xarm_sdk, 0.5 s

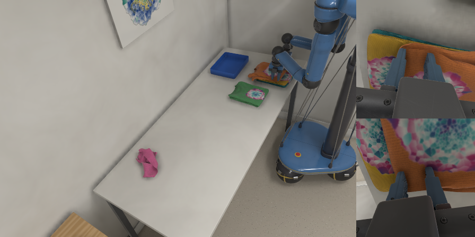R 347 -126 864, 0 13 -99, 100 -1 0, 31. L 351 15 863, 0 -6 -100, 100 -1 0, 31. Base. Camera -90 1655 2086, 49 -55 -68, -83 -53 -16
right.set_servo_cartesian([347.0, -125.6, 864.4, 179.9, -7.7, 89.7])
right.set_gripper_position(280)
left.set_servo_cartesian([350.9, 14.9, 862.7, 179.8, 3.3, 89.6])
left.set_gripper_position(281)
base.move(0.0, 0.0, 0.0)

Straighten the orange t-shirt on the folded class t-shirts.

right.set_servo_cartesian([344.2, -126.2, 860.2, 180.4, -7.7, 89.6])
right.set_gripper_position(190)
left.set_servo_cartesian([348.3, 15.2, 858.2, 180.0, 3.0, 89.7])
left.set_gripper_position(192)
base.move(-0.1, 0.0, 0.0)
